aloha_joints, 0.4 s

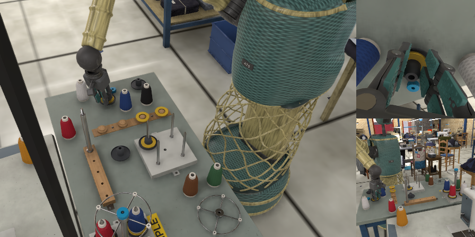R joints 133 28 20 103 -48 -58 6, 705 -297 46, -19 -10 -98, 45 -90 0, 26. Torso joints 531. Base. Camera 1147 662 980, -47 -52 -71, -78 62 6
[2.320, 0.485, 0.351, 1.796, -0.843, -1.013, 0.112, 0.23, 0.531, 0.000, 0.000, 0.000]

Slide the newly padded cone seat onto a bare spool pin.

[2.425, 0.485, 0.388, 1.796, -0.785, -1.125, 0.100, 0.20, 0.532, 0.000, 0.000, 0.000]
